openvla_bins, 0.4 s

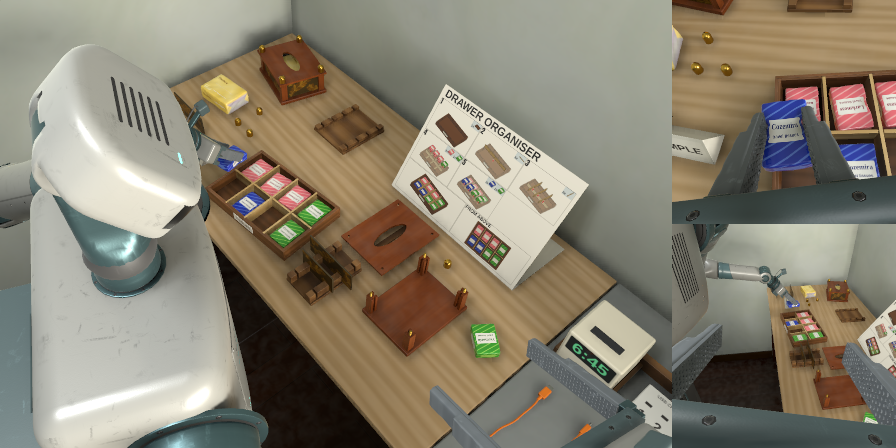R 170 166 668, -50 -41 76, 87 -28 41, 128. L -263 -180 1534, 40 4 92, 79 48 -37, 38. Base. Camera 1205, 0 -63 -78

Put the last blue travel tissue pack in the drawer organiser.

128 128 128 128 128 128 255 126 153 136 127 137 139 74 128 128 128
